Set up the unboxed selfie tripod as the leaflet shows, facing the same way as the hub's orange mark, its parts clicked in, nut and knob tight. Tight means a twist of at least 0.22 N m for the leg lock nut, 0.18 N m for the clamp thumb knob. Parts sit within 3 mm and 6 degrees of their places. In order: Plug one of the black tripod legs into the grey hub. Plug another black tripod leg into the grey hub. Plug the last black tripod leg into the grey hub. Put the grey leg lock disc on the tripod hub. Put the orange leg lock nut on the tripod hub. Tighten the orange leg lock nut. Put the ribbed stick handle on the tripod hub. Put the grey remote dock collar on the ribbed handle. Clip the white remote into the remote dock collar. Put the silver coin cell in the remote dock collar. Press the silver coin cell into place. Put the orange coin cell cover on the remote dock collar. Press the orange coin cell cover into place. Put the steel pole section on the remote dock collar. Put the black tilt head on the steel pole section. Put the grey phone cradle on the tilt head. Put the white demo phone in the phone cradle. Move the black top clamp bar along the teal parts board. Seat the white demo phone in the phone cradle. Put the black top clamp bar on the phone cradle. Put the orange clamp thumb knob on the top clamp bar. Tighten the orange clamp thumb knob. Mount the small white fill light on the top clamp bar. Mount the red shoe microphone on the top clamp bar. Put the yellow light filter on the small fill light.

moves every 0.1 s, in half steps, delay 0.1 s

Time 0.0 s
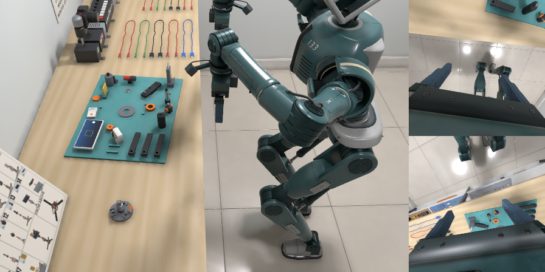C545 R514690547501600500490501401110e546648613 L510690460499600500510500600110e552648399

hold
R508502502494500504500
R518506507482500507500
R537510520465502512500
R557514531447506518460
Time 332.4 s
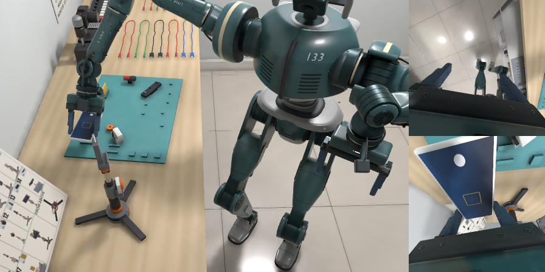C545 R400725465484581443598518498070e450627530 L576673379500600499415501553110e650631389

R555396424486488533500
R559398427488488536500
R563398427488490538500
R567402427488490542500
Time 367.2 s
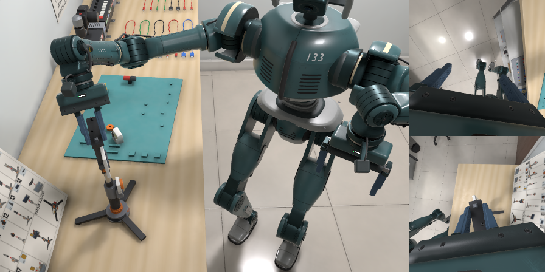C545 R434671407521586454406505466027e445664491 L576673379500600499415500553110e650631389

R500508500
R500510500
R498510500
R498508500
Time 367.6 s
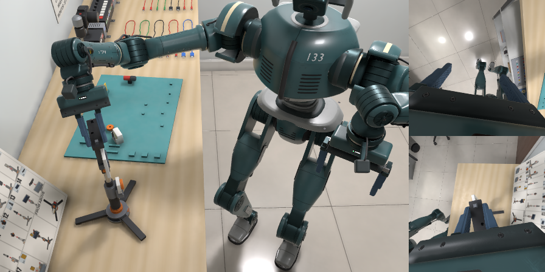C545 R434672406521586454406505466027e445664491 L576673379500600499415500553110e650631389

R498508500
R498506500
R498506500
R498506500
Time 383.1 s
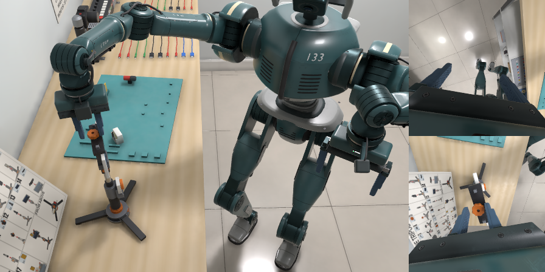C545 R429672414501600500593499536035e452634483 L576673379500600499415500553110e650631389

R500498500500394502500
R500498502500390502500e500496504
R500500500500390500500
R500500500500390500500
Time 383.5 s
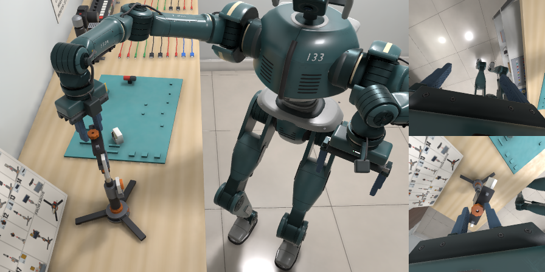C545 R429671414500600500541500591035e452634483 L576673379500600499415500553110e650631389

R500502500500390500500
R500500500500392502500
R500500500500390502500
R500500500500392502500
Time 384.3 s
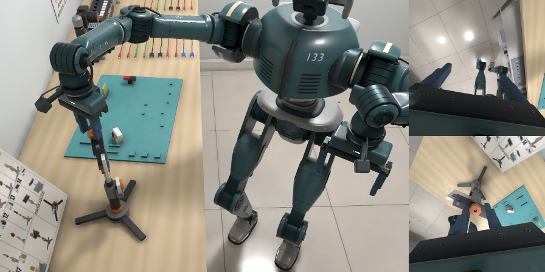C545 R429671414501600500407501536035e451637483 L576673379500600499415500553110e650631389

R500500500500392502500
R500500500500390500500
R500500500500390500500
R500500500500390500500
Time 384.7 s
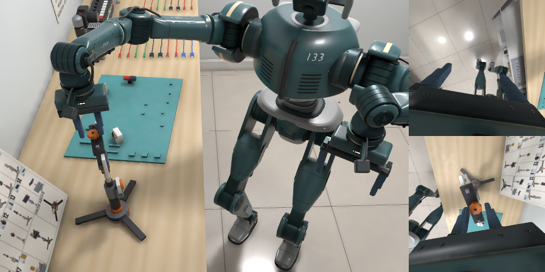C545 R429671414501600500409501458035e451638483 L576673379500600499415500553110e650631389

R500500500500392500500
R500500500500392502500e500496502
R500500500500390502500
R500500500500390500500
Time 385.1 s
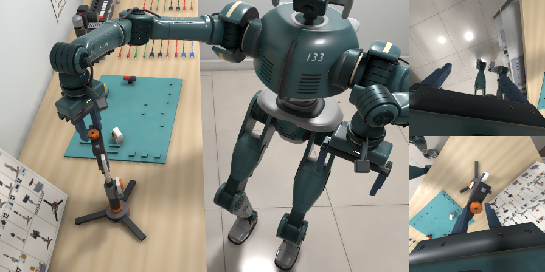C545 R429671414501600500458500409035e451638483 L576673379500600499415500553110e650631389

R500500500500392500500
R500500498500396500500
R500500500500434500500
hold
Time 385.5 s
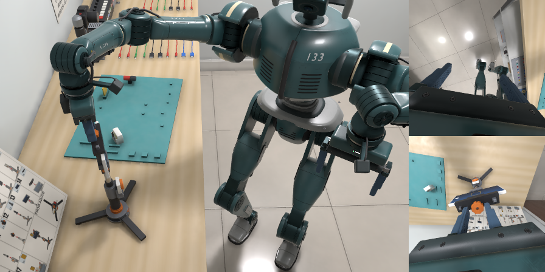C545 R429671414501600500535499407035e451638483 L576673379500600499415500553110e650631389

hold
R500500500500500500465
hold
hold
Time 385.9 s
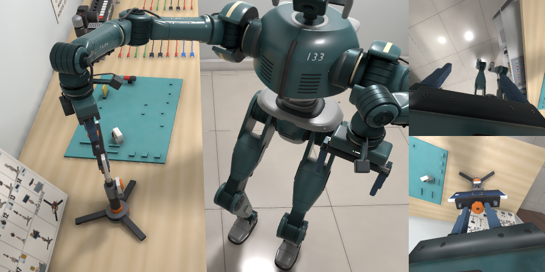C545 R429671414501600500545499411032e451638482 L576673379500600499415500553110e650631389

hold
R500500500500508500500
R500502500500544500500
R500504500500582500500
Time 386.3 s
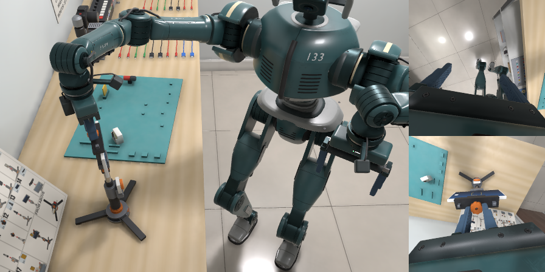C545 R429671414501600500543499410025e451638482 L576673379500600499415500553110e650631389

R500504500500600500500
R500506500500604500500
R498506500500602500500
R498506500500604500500e500494504
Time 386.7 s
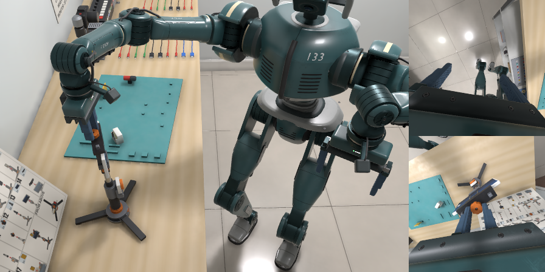C545 R429671414501600500478500402025e451638483 L576673379500600499415500553110e650631389

R498506500500606500500
R498506500500604500500
R496506500500604500500
R496506500500604500500
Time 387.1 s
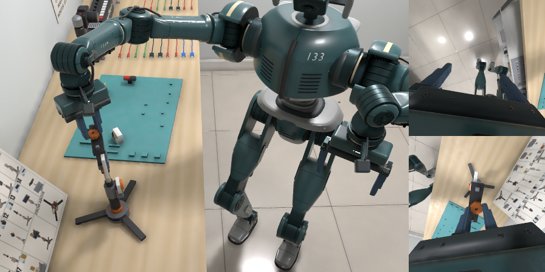C545 R429671414501600500412501453025e451637483 L576673379500600499415500553110e650631389

R496506500500604500500
R496506500502604500500
R496506500502606502500
R498506500502604502500
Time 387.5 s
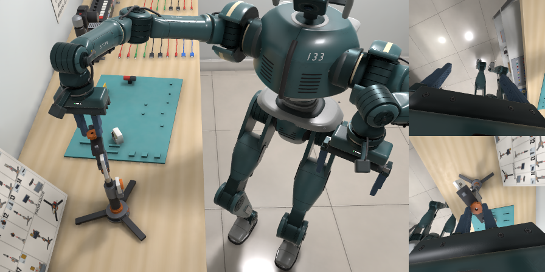C545 R429671414502600499402502518025e451637483 L576673379500600499415500553110e650631389

R496506500502604500500e504492504
R496504500502604500500
R498504502502606500500
R498504502502604500500
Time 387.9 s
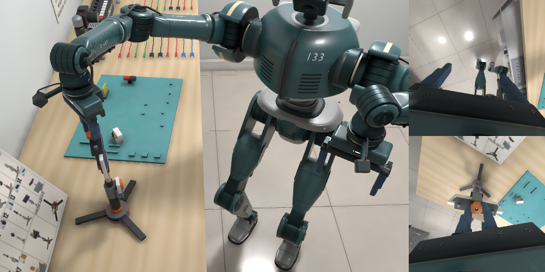C545 R429672414502600499442502581025e451636483 L576673379500600499415500553110e650631389

R496504502502604500500
R498504502502604500500
R498504502502606500500
R498504502502606500500
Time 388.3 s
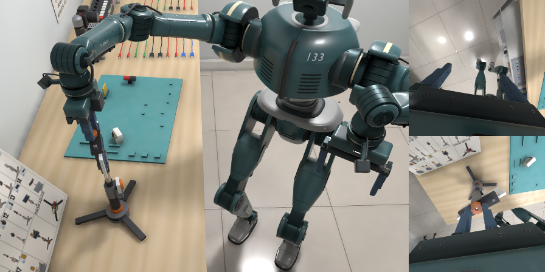C545 R429672414501600499515501599025e451635484 L576673379500600499415500553110e650631389

R498504500502604500500
R498504500502604500500
R498504502500604500500
R498504502500598500500
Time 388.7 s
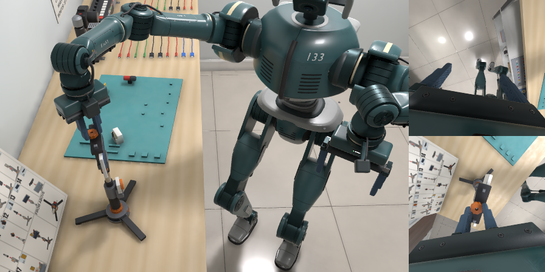C545 R429672414501600500579500561025e452634483 L576673379500600499415500553110e650631389

R496504502500562500500
hold
hold
hold
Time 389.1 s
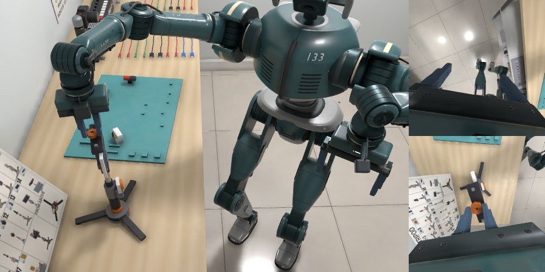C545 R429672414501600499598499518025e452634484 L576673379500600499415500553110e650631389

R498504500502500500510
hold
hold
hold
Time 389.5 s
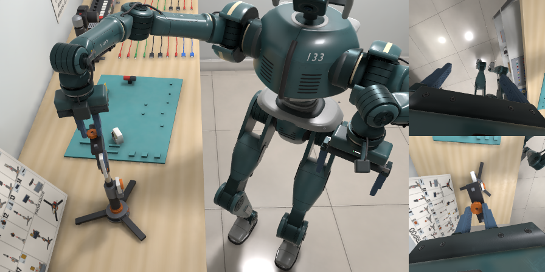C545 R429672414501600500598499518025e452634483 L576673379500600499415500553110e650631389

hold
hold
hold
R500500500
R500500500500478502500
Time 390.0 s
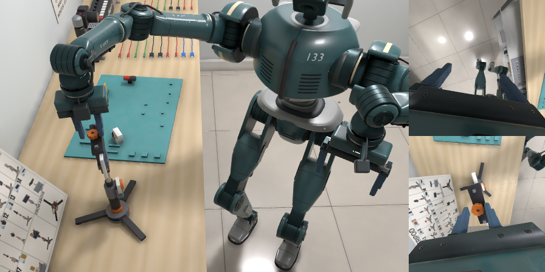C545 R429672414501600500598499518035e452634483 L576673379500600499415500553110e650631389

R500498500500436502500
R500498500500406500500e502496502
R500498500500398500500
R500498500500396500500
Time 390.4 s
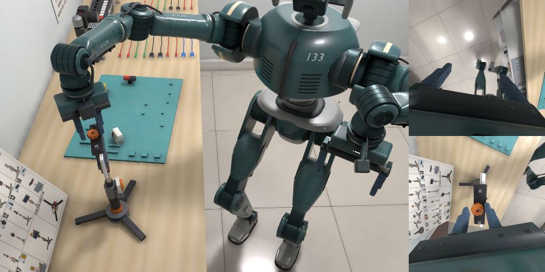C545 R429672414501600500583499555035e452634483 L576673379500600499415500553110e650631389

R500500500500398500500
R500500500500396502500
R500500500500398502500
R500500500500396500500
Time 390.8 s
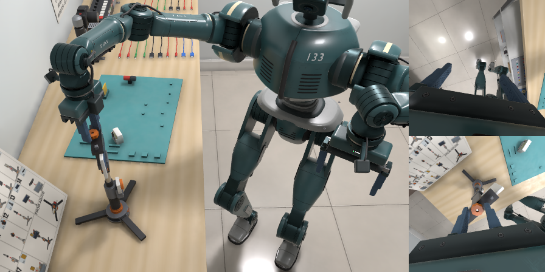C545 R429672414501600500522500598035e452635483 L576673379500600499415500553110e650631389

R500500500500396500500
R500500500500398502500
R500500500498396502500
R500500500500396500500
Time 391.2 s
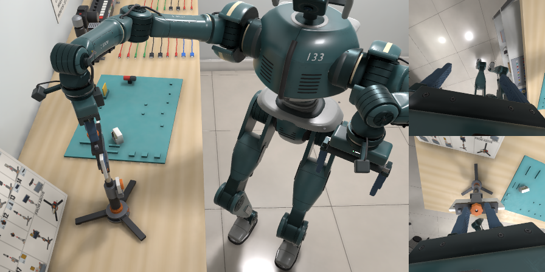C545 R429672414500600500449500586035e451636483 L576673379500600499415500553110e650631389

R500500500500396500500
R500500500500396500500
R500500500500396502500
R500500500500398502500
